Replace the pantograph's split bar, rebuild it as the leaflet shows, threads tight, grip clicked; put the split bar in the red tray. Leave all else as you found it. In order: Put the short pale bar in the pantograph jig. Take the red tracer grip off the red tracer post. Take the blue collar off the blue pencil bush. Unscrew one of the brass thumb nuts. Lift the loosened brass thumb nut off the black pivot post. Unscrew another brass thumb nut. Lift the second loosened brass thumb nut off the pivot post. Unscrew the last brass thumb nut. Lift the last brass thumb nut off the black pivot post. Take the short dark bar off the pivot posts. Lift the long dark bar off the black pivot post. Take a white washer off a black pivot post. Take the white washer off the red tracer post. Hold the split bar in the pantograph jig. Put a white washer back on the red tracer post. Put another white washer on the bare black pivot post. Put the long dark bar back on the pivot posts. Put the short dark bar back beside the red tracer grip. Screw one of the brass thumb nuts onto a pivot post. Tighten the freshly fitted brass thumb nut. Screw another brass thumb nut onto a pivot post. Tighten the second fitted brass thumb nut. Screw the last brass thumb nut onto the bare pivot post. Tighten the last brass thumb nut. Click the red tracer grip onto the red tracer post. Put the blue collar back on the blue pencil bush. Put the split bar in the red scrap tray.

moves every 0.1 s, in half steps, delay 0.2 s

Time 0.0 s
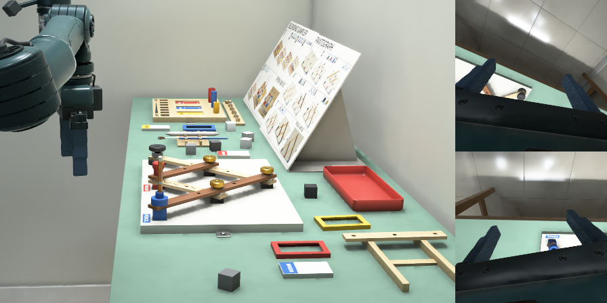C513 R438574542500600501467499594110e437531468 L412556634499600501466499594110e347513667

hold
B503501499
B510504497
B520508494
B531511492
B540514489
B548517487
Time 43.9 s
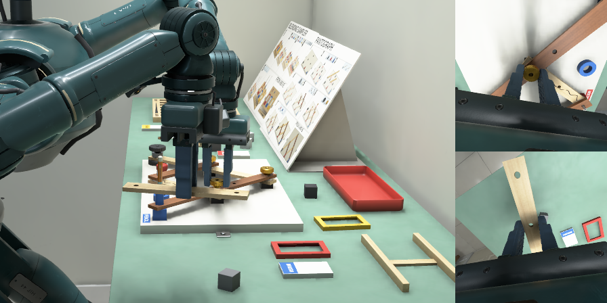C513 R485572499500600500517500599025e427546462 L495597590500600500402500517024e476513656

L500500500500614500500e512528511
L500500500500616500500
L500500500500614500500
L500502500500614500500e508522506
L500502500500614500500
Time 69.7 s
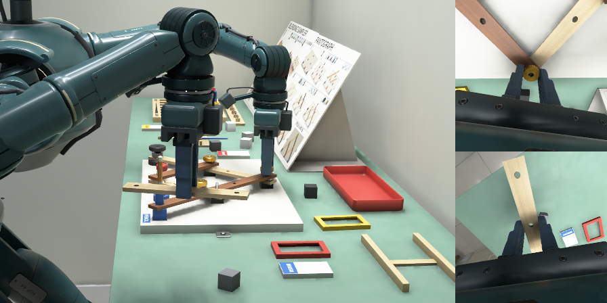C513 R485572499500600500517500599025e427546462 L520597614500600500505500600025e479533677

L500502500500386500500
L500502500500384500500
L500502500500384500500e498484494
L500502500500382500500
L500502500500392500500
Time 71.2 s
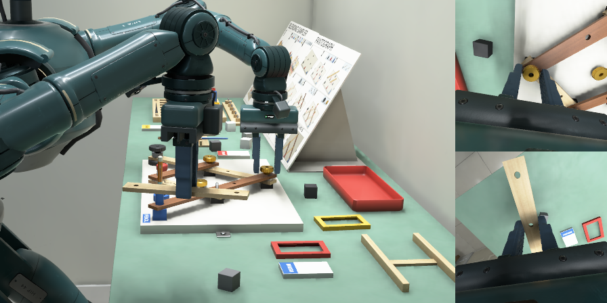C513 R485572499500600500517500599025e428546462 L520597615499600501401499513033e478528675

L500500500500618500500e503510500
L502500499500616500500
L500500500500616500500
L500500500500618500500e501512504
L500500500500618500500
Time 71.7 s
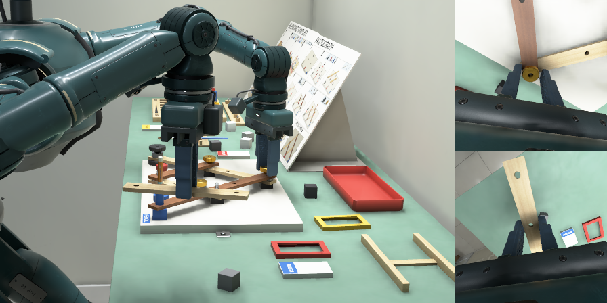C513 R485572499500600500517500599025e427546462 L520597614499600501466499594032e479532676

L500500500500616500500
L500502500500616500500e500508503
L500500500500616500500
L500498500500616500500
L500500500500616500500e500506503
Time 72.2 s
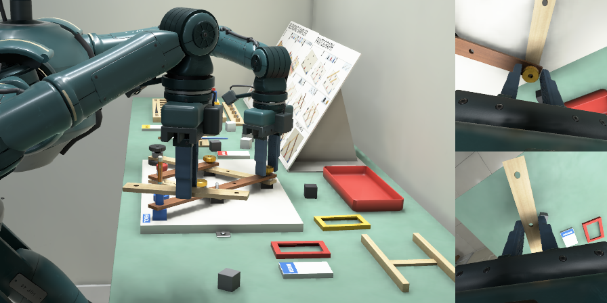C513 R485572499500600500517500599025e427546462 L520597615499600500568500573032e479535677

L500500500500618500500
L500500500500616500500
L500502500500616500500e500508503
L500500500499616498500
L500500500500616500500
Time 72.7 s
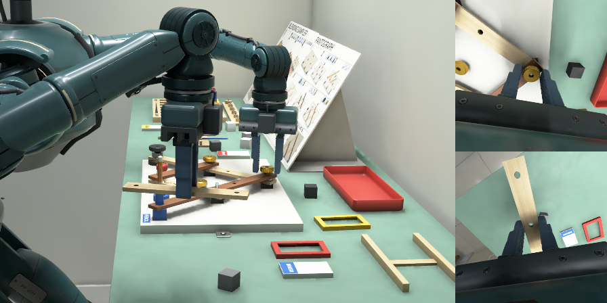C513 R485572499500600500517500599025e427546462 L520597614499600501596501473032e480538678

L500500500500616500500e500502500
L500500500500618500500
L500500500499616498500
L500502500500618500500e502506499
L501500502502616499500
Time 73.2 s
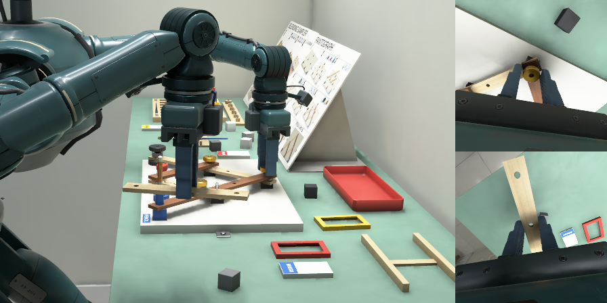C513 R485572499500600500517500599025e427546462 L520597615499600501520501402032e480540678

L500500500500608500500
L500500500500568500500
L500500500500524500500
hold
hold
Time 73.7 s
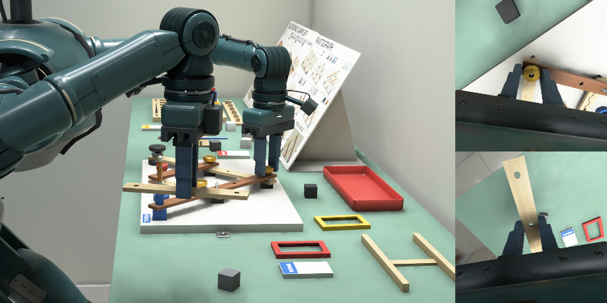C513 R485572499500600500517500599025e427546462 L520597615499600501432500427032e480542678

L500500500500450500488e498492501
L500500500500402500500
L500498500500384500500
L502498499500384500500e497492503
L502498499500382500500
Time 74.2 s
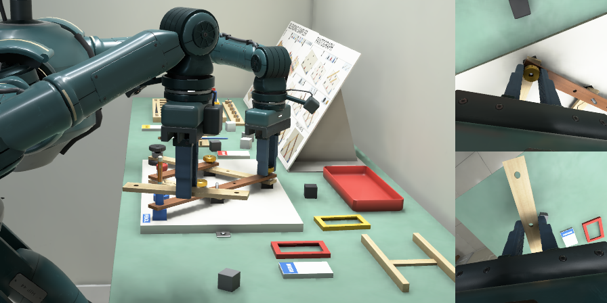C513 R485572499500600500517500599025e427546462 L519597615499600501460501408025e480541678

L501498502500382500500e500488497
L501498502500382500500
L501498502502382499500
L501498502502382499500e499488498
L501498502502384499500
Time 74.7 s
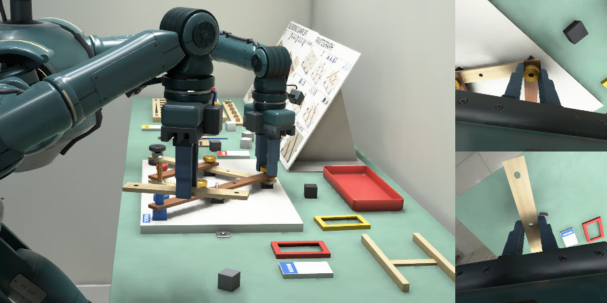C513 R485572499500600500517500599025e427546462 L520597614499600500563501422025e480539678

L501498502500384500500
L501498502500382500500e499488498
L500498500500382500500
L498498501500384500500
L498498501500382500500e499488498
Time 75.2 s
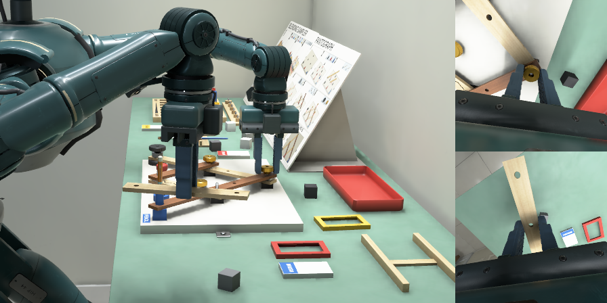C513 R485572499500600500517500599025e428546462 L520597614500600500598500521025e480537677

L498498501500382500500
L500498500500384500500
L500498500500382500500e499486496
L500498500500384500500
L500498500500384500500e497484497
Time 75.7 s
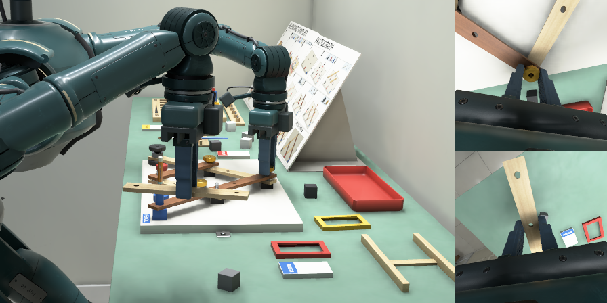C513 R485572499500600500517500599025e427546462 L520597615500600500526500596025e479534677

L500498500500384500500
L500498500500384500500
L500498500500382500500e496484498
L500498500500382500500
L500498500500384500500e496480495
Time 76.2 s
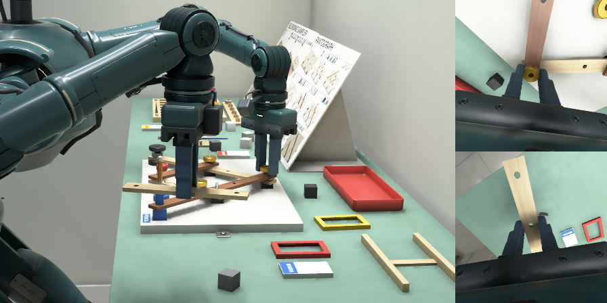C513 R485572499500600500517500599025e427546462 L520597615500600501427499568024e479531676

L500498500500392500500
L500498500500432500500
L500498500500474500500
hold
hold
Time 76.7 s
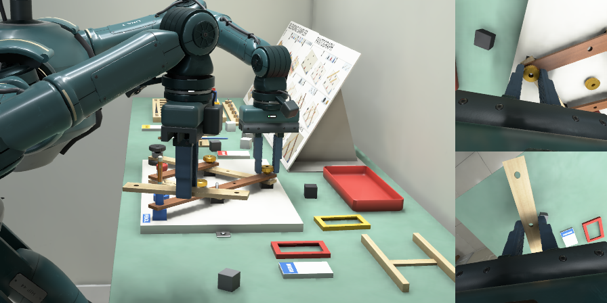C513 R485572499500600500517500599025e427546462 L520597615499600500402499480024e478527675

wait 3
L500496500
hold
hold
L500496500500550500510
L500496500500598500507e501510504
L498498501500614500500
L500502500500616500500
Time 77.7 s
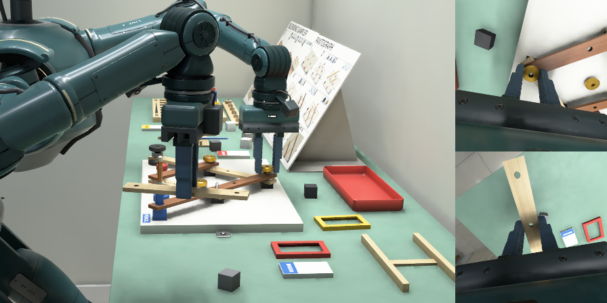C513 R485572499500600500517500599025e427546462 L520597614499600500400499493027e478528675

L500502500500616500500e501512504
L500502500500616500500
L498500501500616500500
L500500500500618500500e500510506
L500502500500618500500
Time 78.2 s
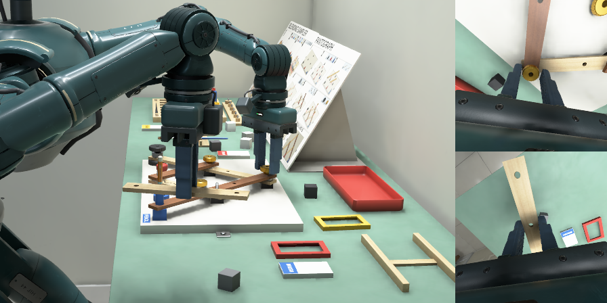C513 R485572499500600500517500599025e427546462 L520596614499600501446499584031e479531676

L499500498500616500500
L500500500500616500500e501510502
L500500500500616500500
L500500500500618500500e502504499
L500500500500616500500
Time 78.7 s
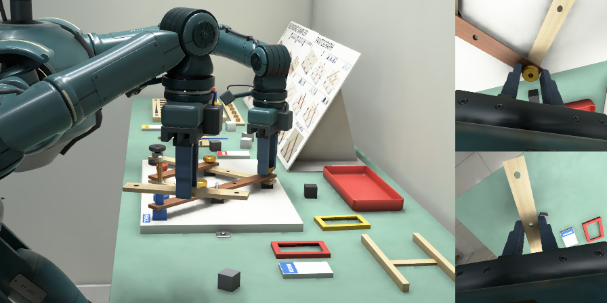C513 R485572499500600500517500599025e427546462 L520596615499600500551500586031e479535677

L500500500500616500500
L500502500500616500500e500508503
L500500500500616500500
L500498500499618498500
L500500500499618498500e501508502
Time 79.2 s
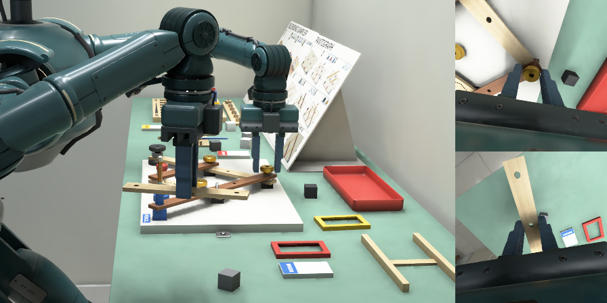C513 R485572499500600500517500599025e427546462 L520597614499600501600501495031e480537677

L501502502502618499500
L500500500502616499500
L500500500500618500500e502506499
L500500500500616500500
L500500500500616500500e500502500
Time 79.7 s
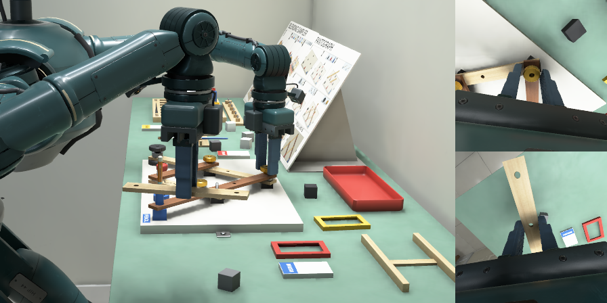C513 R485572499500600500517500599025e427546462 L520596614500600501541501409031e480540678

L500500500500616500500
L500500500500608500500
L500500500500568500500
L500500500500524500500
hold
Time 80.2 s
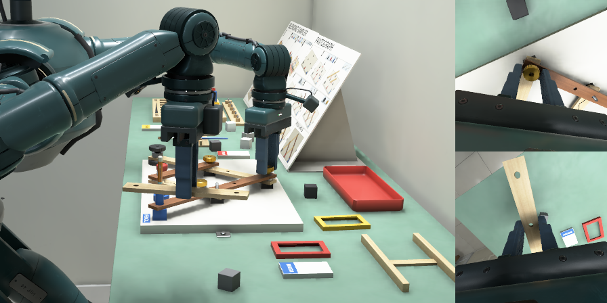C513 R485572499500600500517500599025e427546462 L520596614500600501439500420031e480541678

hold
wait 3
L500502500
hold
hold
hold
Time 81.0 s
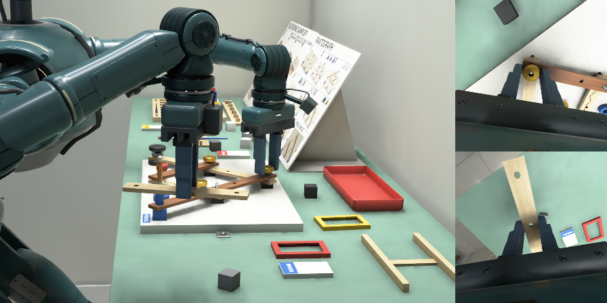C513 R485572499500600500517500599025e427546462 L520596614500600501431500427031e480542678

L500500500500452500489e498492501
L500500500500402500500
L500498500500386500500
L500498500500386500500e498494501
L501498502500384500500
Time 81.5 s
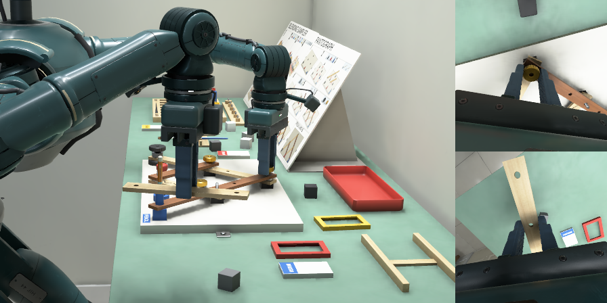C513 R485572499500600500517500599025e427546462 L519597614500600501471501404025e480541678

L501498502500382500495e500490497
L501498502500382500500
L501498502502384499500e499488498
L501498502500384500500
L500498503500382500500e500488497
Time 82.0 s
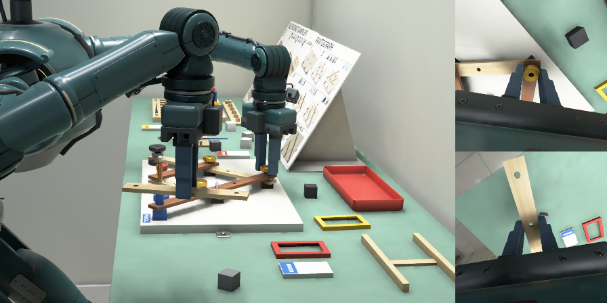C513 R485572499500600500517500599025e427547462 L520597614500600500571500430025e480539678

L500498503501384502500
L498498501501384502500
L498498501500384500500e500490497
L498498501500384500500
L498498501501384502500e499486496
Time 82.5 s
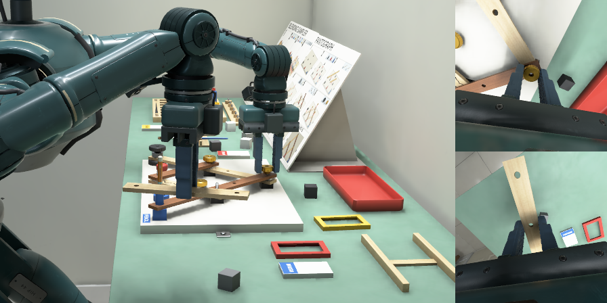C513 R485572499500600500517500599025e428546462 L520597614500600500595500532025e480537678

L500498500501384502500
L498498501500384500500
L498498501500384500500e499488498
L498498501500384500500
L500498500503384500500e498482494
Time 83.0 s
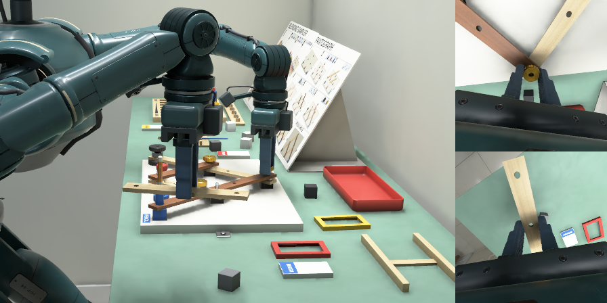C513 R485572499500600500517500599025e428547462 L520597614500600500516500599025e479535677

L500498500501382502500
L498498501500384500500e497484497
L498498501500384500500
L500498500500382500500e498482494
L500498500501382502500
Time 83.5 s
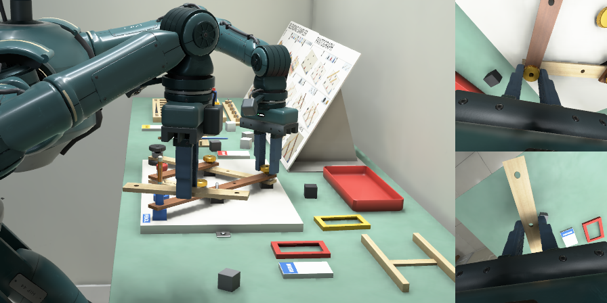C513 R485572499500600500517500599025e428546462 L520597615500600500420500560025e479531676

L500498500500392500500
L500498500500434500500
L500498500500476500500
hold
hold
